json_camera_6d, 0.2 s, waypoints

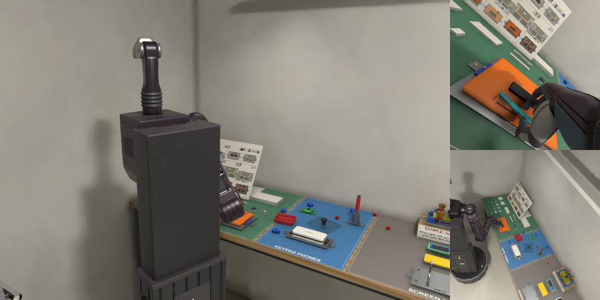R -12 301 1643, -1 96 27, 63 -20 75, 6, tips 13 26 90, 15 53 93, 6 37 53, -9 36 47, -19 35 43. Base. Camera 754, 1 -96 -27
{"arm": {"position": [-0.012, 0.301, 1.643], "rotation": [-0.775, -0.173, 0.607, 0.632, -0.204, 0.748], "gripper": 0.006, "thumb": [0.013, 0.026, 0.090], "index": [0.015, 0.053, 0.093], "middle": [0.006, 0.037, 0.053], "ring": [-0.009, 0.036, 0.047], "little": [-0.019, 0.035, 0.043]}, "base": [0.000, 0.000, 0.000]}

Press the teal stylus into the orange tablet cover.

{"arm": {"position": [-0.011, 0.297, 1.643], "rotation": [-0.775, -0.173, 0.608, 0.632, -0.204, 0.748], "gripper": 0.000, "thumb": [0.014, 0.031, 0.090], "index": [0.016, 0.043, 0.092], "middle": [0.006, 0.036, 0.062], "ring": [-0.009, 0.033, 0.056], "little": [-0.018, 0.033, 0.050]}, "base": [0.000, 0.000, 0.001]}
